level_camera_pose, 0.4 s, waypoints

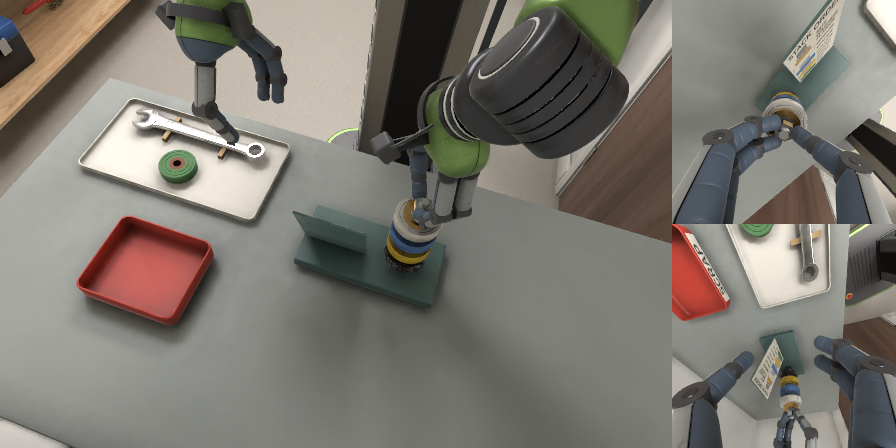R -83 413 417, 26 96 -14, 48 0 88, 66, tips 0 -42 145, 12 41 147, -12 41 147. L 126 433 302, -2 100 -4, -28 3 96, 10, tips 0 16 143, 12 -12 144, -12 -9 144. Base. Camera 596, 5 85 53, 100 -5 0
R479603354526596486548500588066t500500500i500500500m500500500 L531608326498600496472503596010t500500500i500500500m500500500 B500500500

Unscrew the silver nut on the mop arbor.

L531608325499600500424500565001t500485494i500512496m500509497
